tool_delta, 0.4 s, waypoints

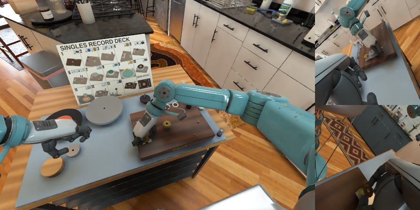R -45 502 257, 1 100 0, -79 0 -61, 12, tips 18 28 107, 17 66 107, 6 43 73. L -242 387 179, -1 100 0, -74 0 -68, 19, tips 17 -23 106, 17 -70 108, 6 -44 74. Base. Head -18 49. Camera 561, 0 75 66, 100 0 0

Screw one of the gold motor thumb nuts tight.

R500501500500500475488t500507496i501492497m500501499 L500500500500500500501t500500500i500500500m500500500 B500500500
